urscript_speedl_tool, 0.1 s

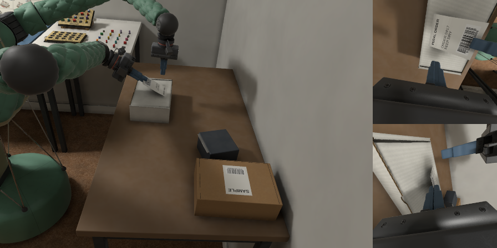R -131 572 1046, 86 50 -1, 50 -86 0, 0. L -55 561 1112, -5 100 0, -100 -5 1, 0. Base. Camera 704, 5 60 80, 100 -9 0

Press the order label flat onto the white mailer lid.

speedl(in_tool([-0.003, -0.118, 0.024, 0.00, 0.00, 0.00]), a=5) # right
rq_move(255) # right
speedl(in_tool([0.174, -0.009, 0.118, 0.00, 0.00, 0.00]), a=5) # left
rq_move(255) # left
set_base([0.000, 0.000, 0.00])
